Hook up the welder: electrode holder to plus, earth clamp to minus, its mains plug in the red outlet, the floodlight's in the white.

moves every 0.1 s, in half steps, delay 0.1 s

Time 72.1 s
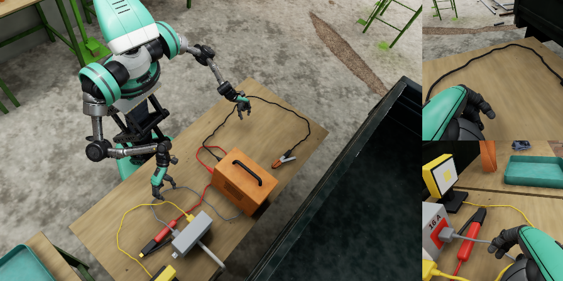C558 R475825375544582463427508432057t515511624i524583625m506583625r490541566l479539559e393810419 L574821493527581449427482434027t515482624i515424625m506457574r490460566l478461559e515798579

hold
hold
hold
hold
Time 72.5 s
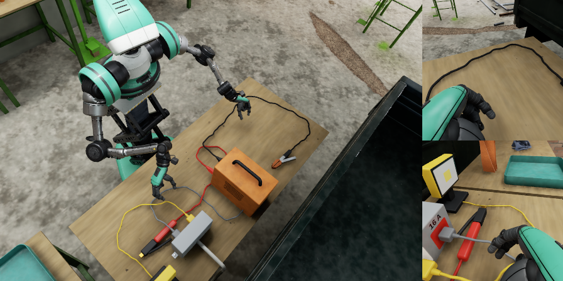C558 R475825375544582463427508432057t515511624i524583625m506583625r490541566l479539559e393810419 L574821493527581449427482434027t515482624i515424625m506457574r490460566l478461559e515798579

hold
hold
hold
hold
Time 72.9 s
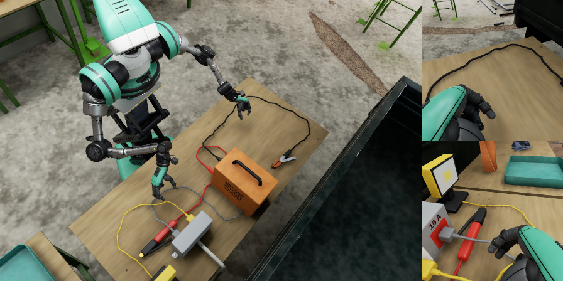C558 R475825375544582463427508432057t515511624i524583625m506583625r490541566l479539559e393810419 L574821493527581449427482434027t515482624i515424625m506457574r490460566l478461559e515798579

done
